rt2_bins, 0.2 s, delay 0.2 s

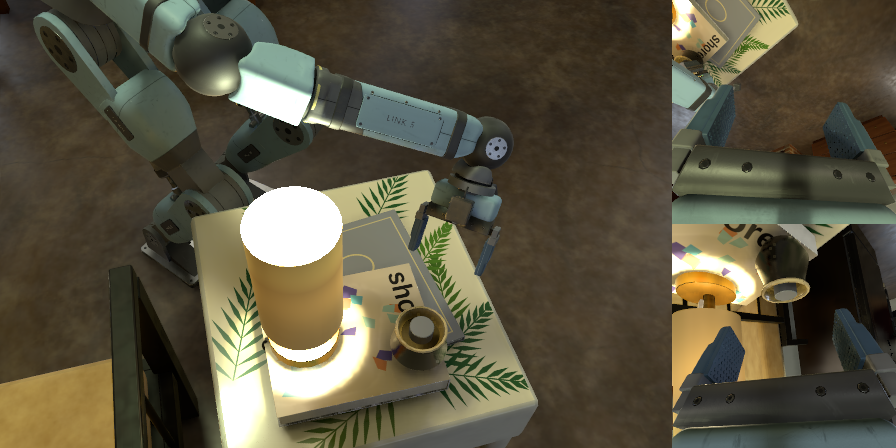R 783 -254 800, 8 -64 -77, 99 12 0, 94. L 587 14 1130, 0 0 -100, 0 100 0, 94. Camera 956 -803 1582, -35 51 -79, 84 55 -2

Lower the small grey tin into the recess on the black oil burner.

0 128 128 128 128 128 128 0 128 128 128 128 128 128 0
